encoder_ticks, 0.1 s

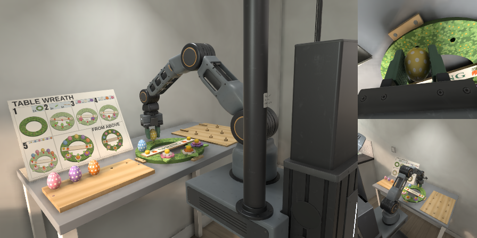R joints -7 38 85 0 57 22, 579 67 43, 0 0 -100, -24 -97 0, 36. Torso joints 454. Base. Camera -385 625 347, 78 -58 -21, -61 -79 -6
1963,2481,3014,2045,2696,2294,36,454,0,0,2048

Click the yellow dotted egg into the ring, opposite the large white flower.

1962,2481,3015,2045,2694,2295,27,454,0,0,2048
